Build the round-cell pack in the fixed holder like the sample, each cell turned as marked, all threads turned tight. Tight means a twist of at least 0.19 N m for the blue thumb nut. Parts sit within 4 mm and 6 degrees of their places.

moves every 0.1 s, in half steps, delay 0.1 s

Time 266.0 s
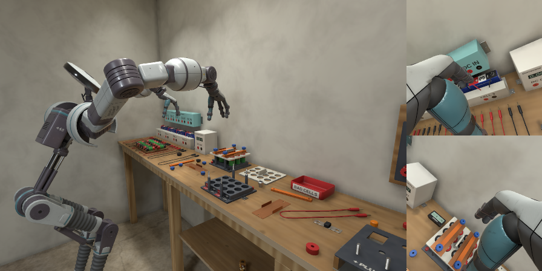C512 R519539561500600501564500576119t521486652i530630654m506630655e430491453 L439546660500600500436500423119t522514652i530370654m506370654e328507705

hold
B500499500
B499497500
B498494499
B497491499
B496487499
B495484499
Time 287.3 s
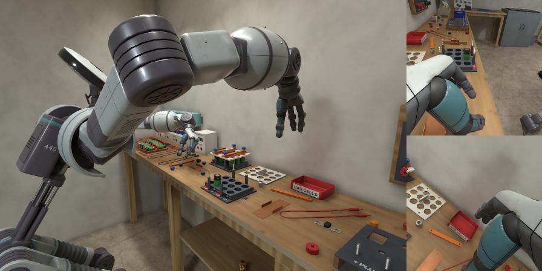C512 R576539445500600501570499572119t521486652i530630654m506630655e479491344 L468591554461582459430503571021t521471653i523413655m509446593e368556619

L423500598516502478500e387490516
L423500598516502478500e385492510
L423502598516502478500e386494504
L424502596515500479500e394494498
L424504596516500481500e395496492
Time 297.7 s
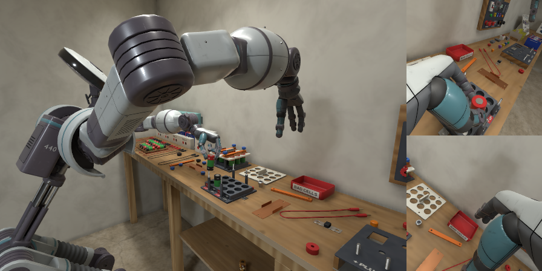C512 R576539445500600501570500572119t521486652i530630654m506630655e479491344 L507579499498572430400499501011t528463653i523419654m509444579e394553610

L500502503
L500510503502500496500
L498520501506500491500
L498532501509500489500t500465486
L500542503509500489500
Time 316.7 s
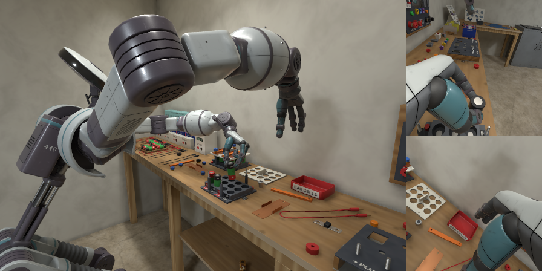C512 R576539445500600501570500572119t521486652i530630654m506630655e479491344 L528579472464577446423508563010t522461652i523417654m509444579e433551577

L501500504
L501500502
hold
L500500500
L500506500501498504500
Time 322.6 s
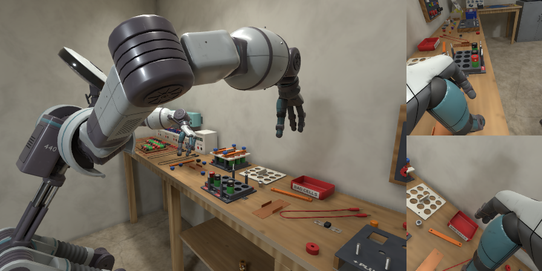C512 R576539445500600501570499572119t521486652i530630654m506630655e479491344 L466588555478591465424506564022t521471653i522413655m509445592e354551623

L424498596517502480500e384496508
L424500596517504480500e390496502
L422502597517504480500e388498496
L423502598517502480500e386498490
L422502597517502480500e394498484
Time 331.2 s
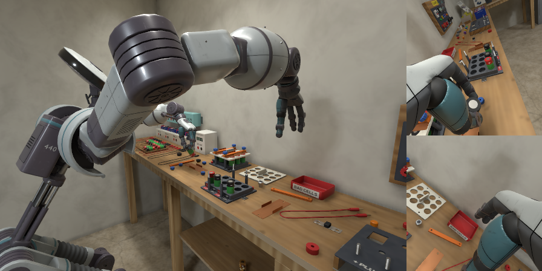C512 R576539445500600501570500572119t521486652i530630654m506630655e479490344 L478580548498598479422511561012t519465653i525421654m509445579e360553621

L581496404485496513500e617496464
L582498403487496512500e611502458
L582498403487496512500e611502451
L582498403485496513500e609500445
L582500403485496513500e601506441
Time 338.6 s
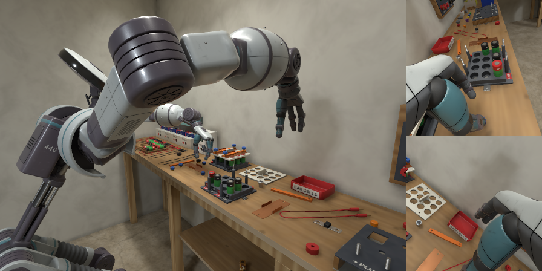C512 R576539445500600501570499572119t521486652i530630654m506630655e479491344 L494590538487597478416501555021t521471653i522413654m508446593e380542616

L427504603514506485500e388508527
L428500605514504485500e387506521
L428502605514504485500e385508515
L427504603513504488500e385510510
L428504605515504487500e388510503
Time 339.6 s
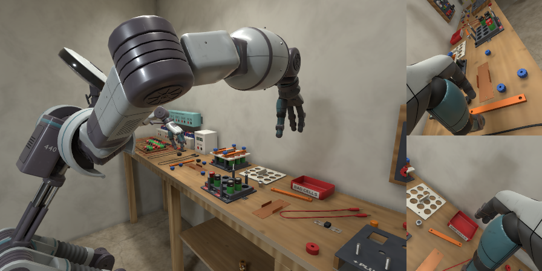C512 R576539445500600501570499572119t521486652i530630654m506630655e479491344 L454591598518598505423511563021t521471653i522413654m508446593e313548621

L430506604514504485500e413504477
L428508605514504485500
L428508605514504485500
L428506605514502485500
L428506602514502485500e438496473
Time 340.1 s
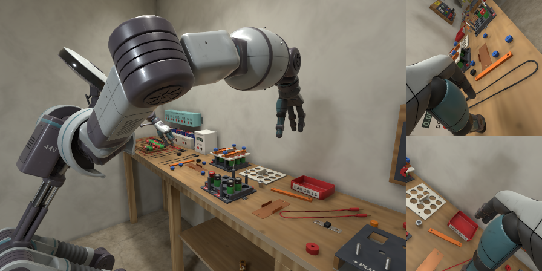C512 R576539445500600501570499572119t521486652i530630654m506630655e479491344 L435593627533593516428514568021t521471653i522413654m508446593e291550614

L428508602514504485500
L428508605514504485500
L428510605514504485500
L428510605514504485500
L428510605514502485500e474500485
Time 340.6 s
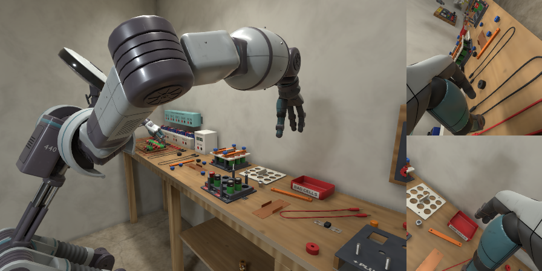C512 R576539445500600501570499572119t521486652i530630654m506630655e479491344 L418594652545586524432516572021t521471653i522413654m508446593e281551609

L428510605515502484500e483498490
L428510605517504485500e491502494
L427514603515504487500e499508498
L430514604514502485500e508510504
L431514605514502485500e519516509
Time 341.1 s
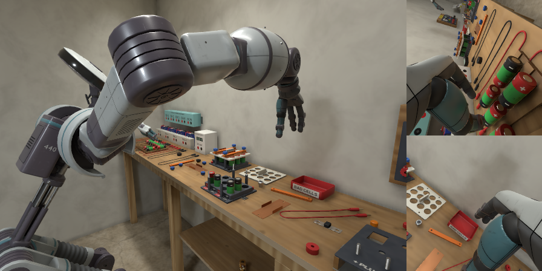C512 R576539445500600501570499572119t521486652i530630654m506630655e479491344 L398596681558574533437516576021t521471653i522413654m508446593e277552607

L429516606514502485500e529522513
L431518602514502485500
L434520600514502485500e555540524
L440522591513502488500e569552526
L456522569511502492500e567546520
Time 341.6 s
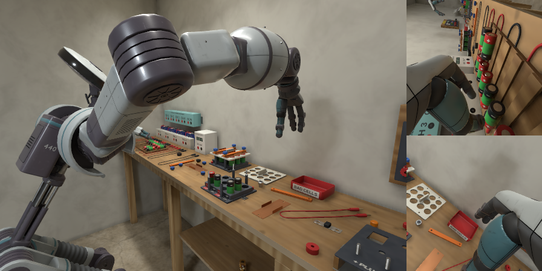C512 R576539445500600501570500572119t521486652i530630654m506630655e479491344 L378600712571559539443516581021t521471653i522413654m508446593e291562613

L473516544508500494500e552528517
L488508521e528516507
Le507506502
hold
hold
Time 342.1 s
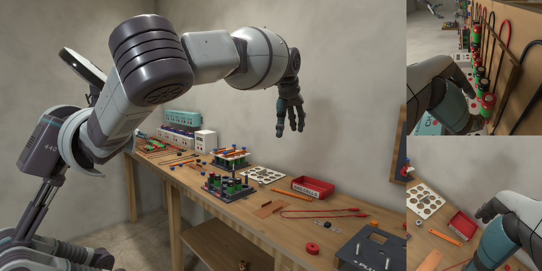C512 R576539445500600501570500572119t521486652i530630654m506630655e479491344 L372602720574554541444514582021t521471653i522413654m508446593e298566615

L502508499
L500516497
L499524496500498500500e494520495
L499528496e497526492
L499526498e504522495
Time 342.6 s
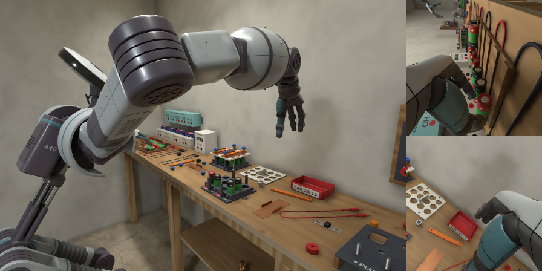C512 R576539445500600501570500572119t521486652i530630654m506630655e479491344 L372606719573554542443514581021t521471653i522413654m508446593e297570614

L500516500t500498500e506516498
L502510499t500495500i500504500e503512498
L502506499i500499500e502508499
Lt500496500e502506499
L501506502t500496500
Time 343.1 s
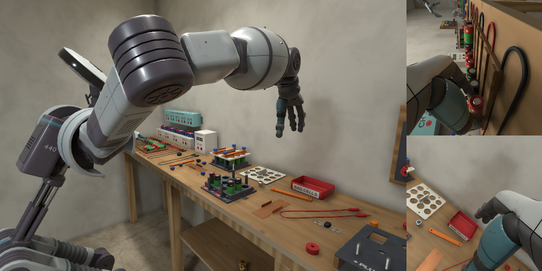C512 R576539445500600501570499572119t521486652i530630654m506630655e479491344 L372609719573554542443514581016t522467653i522414654m508446593e298572613

hold
Lt500497500
Lt500496500
hold
Lt500501500
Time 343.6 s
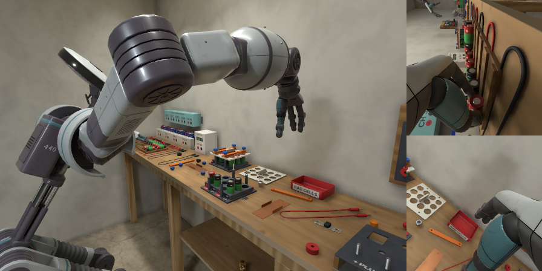C512 R576539445500600501570500572119t521486652i530630654m506630655e479491344 L372609719573554542443514581012t522463653i522413654m508446593e299572613

Lt500493498i501508499m500500498
Lt501484495i502517496m500501496
Lt502477492i504523494
Lm500500496
L503496498t503477493m500500496
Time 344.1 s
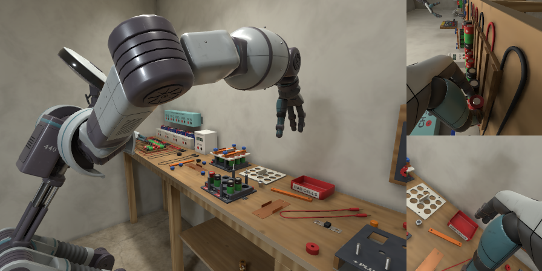C512 R576539445500600501570500572119t521486652i530630654m506630655e479491344 L372609719573554541443514581009t521460652i523415654m508447589e299572613

L507484492500498503500t503478493i503522494m500500496
L516462478494496505500m500500496
L526442458489494505500t502481494i502519495m500500496
L539434434485492506500t502479493i503521494m500500496
L550438416482490509500t502478493i503522494m500500496e423460470
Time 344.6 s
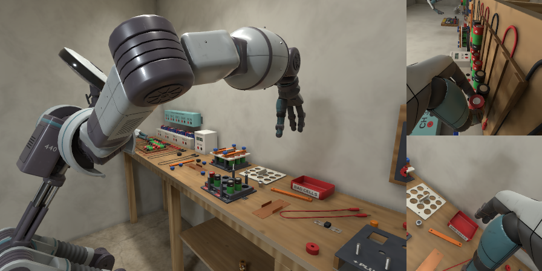C512 R576539446500600501570500572119t521486652i530630654m506630655e479491344 L376602715570558541441516579009t522460653i523415654m508446583e291570611

L558448403479490508500m500499497e429454470
L563458397479490508500e441456474
L566468394479490508500m500498499
L568470393478488507500
L568474393478488507500
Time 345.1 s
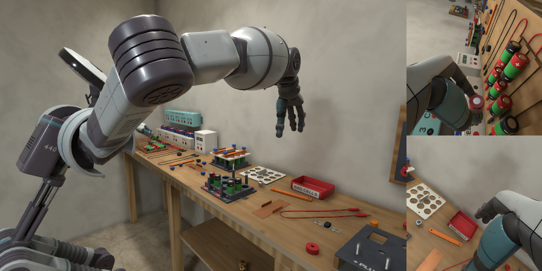C512 R576539445500600501570500572119t521486652i530630654m506630655e479491344 L393590686559572536430524567010t522460653i523415654m508445579e272558603

L568476393479490508500
L568478393479490508500
L569478395478490507500
L569480395476490508500e511492509
L568482393477490509500e515498511
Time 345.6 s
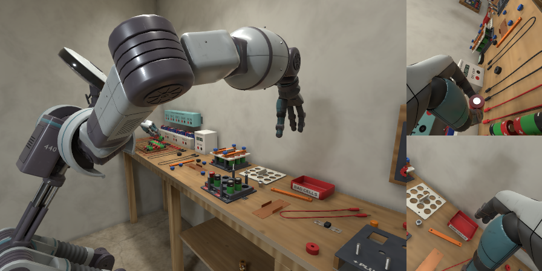C512 R576539445500600501570500572119t521486652i530630654m506630655e479491344 L409585660550582528421529554010t522460653i523415654m508444579e270555602

L568482393479488508500e522508513
L568486393479488508500e530512518
L569486395479490508500e539510523
L568484396479490508500
L568486396476488508500
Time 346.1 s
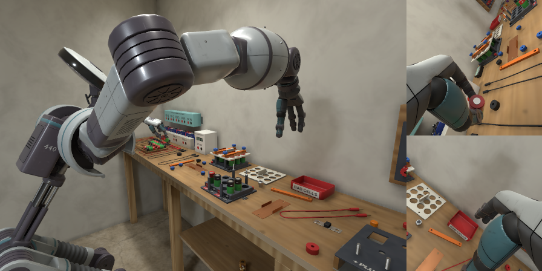C512 R576539445500600501570500572119t521486652i530630654m506630655e479491344 L427581631539591516413531539010t522460653i523415654m508444579e278556607

L566488394477488509500
L568490393479488508500
L569488395479488508500e577514530
L568490396477488509500e581514530
L566490394479488508500e592514527
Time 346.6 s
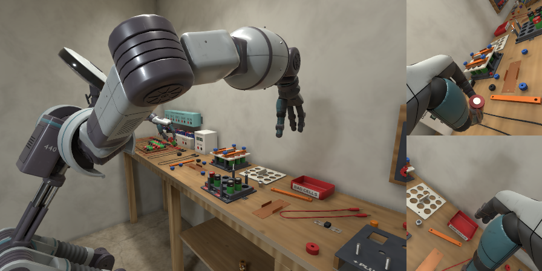C512 R576539445500600501570500572119t521486652i530630654m506630655e479491344 L445579602530595501407529522010t522460653i523415654m508444579e296561615

L566494394479488508500e599516524
L566492394479488508500e604516520
L566494394477488509500e609516517
L568492396479488508500e613514512
L566494394479488508500e615518505
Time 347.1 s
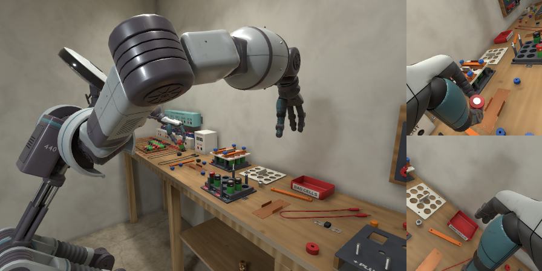C512 R576539445500600501570500572119t521486652i530630654m506630655e479491345 L464577570522596482403523504010t522460653i523415654m508444579e330566621

L566494394479488508500e618516498
L566496394479488508500e620514491
L566496394479488508500e621512486
L566498394479488508500e621514479
L566498394479488508500e619514470
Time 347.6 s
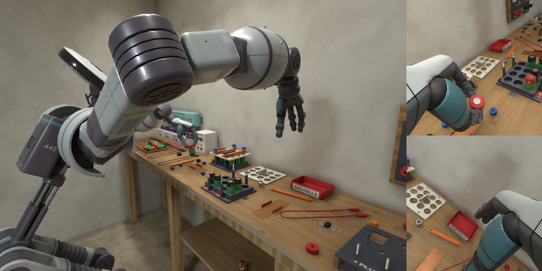C512 R576539445500600501570500572119t521486652i530630654m506630655e479491344 L481576544517593467402515491010t522460653i523415654m508444579e356569620

L566498394479488508500e617514464
L565498396479488508500
L565502396482490509500
L566502394485492506500
L565504393490494503500e606506438
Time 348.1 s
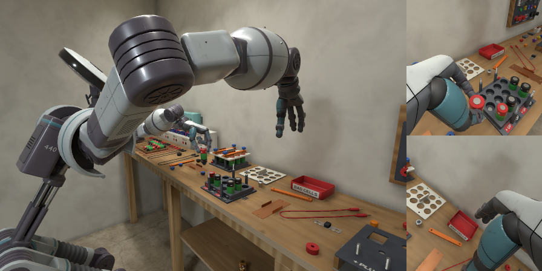C512 R576539445500600501570500572119t521486652i530630654m506630655e479491345 L500576512513586450402502478010t521460653i523415654m508444579e394574606

L562504392496496501500e600500437
L562508398e593498434
L556512407e580502436
L542510429499500498500e558502450
L527506456
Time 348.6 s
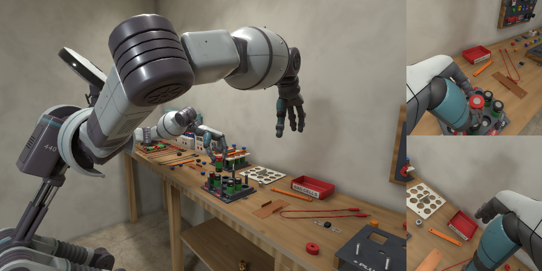C512 R576539445500600501570500572119t521486652i530630654m506630655e479490344 L516577486512584448403499476010t521460653i523415654m508444579e414574591

L513502481
hold
hold
hold
L498510501
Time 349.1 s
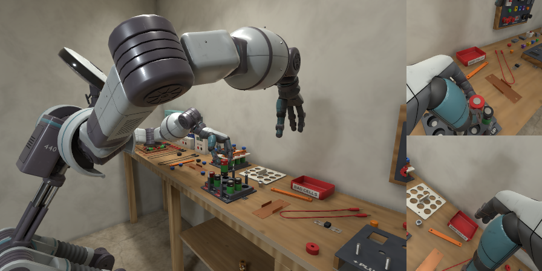C512 R576539445500600501570500572119t521486652i530630654m506630655e479491344 L519578480513584447403500476010t521460653i523415654m508444579e419574587

L497522500
L497540500t504478493
L497554502503498500500
L498562501e487530499
L500558500500500500500e486528501
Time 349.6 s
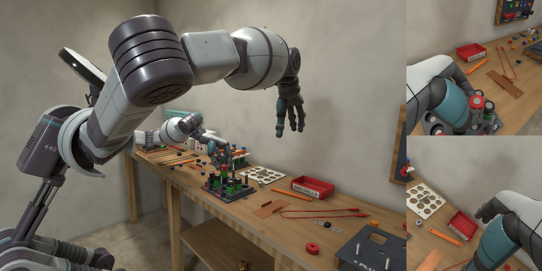C512 R576539445500600501570500572119t521486652i530630654m506630655e479491344 L519586480513584448403500475010t522460653i523415654m508444579e417579587

L500548500e487524499
L498536501
L497524500
L500514500
hold
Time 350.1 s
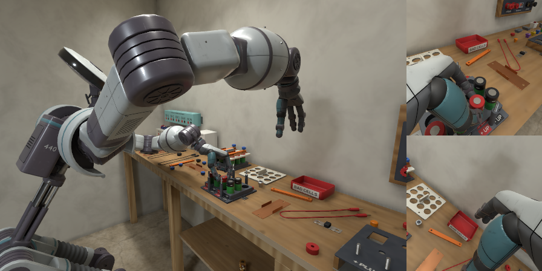C512 R576539445500600501570500572119t521486652i530630654m506630655e479491344 L519599480513584448403500475010t522460653i523415654m508444579e414586587

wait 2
L500500500t501489497i502512497
Lt499500500i500501500
Lt500501500i500499500
hold
Lt501500500i500499500
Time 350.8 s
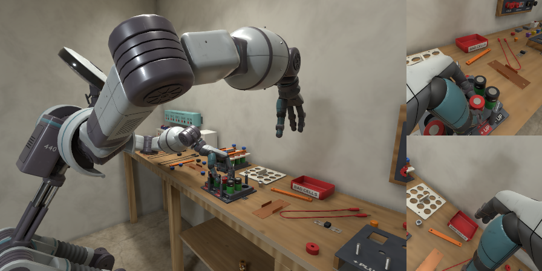C512 R576539445500600501570500572119t521486652i530630654m506630655e479491344 L519599480513584448403500475013t522463653i522413655m508444579e414586586

Lt501500500
Lt500504500i499496500
hold
Li500498500m500500501
Lt500506500m500501506
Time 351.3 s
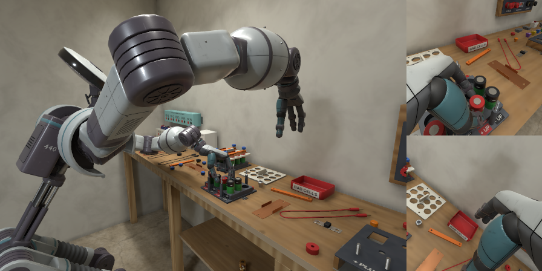C512 R576539445500600501570500572119t521486652i530630654m506630655e479491344 L519599480513584448403500475018t522466653i522410655m508444579e414586586

L500496500i500501500m500502509
L500488500t500504500i500502500m500502509
L496474505502500499500i500503500m500500507
L489458515504502499500m500500503
L477450537508506497500m500500503e485456533
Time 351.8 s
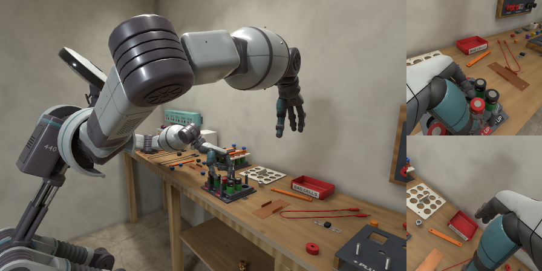C512 R576539445500600501570500572119t521486652i530630654m506630655e479491344 L518594482513585449403501476021t522471653i522412655m509446590e414583588

L464448559512510493500m500500503e463450552
L452454580517512493500e441454565
L443466591517514493500m500499501e425462567
L439478599517514493500e409468569
L437486603518514491500
